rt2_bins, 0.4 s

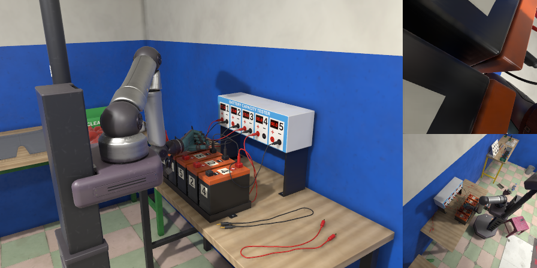R 491 195 1025, 85 -51 -7, 52 84 13, 6, tips 13 32 106, 18 61 108, 7 44 63, -10 43 57, -22 42 51. Base. Camera -216 -892 1502, 49 81 -32, 85 -53 -2

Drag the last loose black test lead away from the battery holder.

0 124 130 131 128 128 128 240 131 128 129 128 128 128 128 128 135 128 126 132 129 126 133 128 128 128
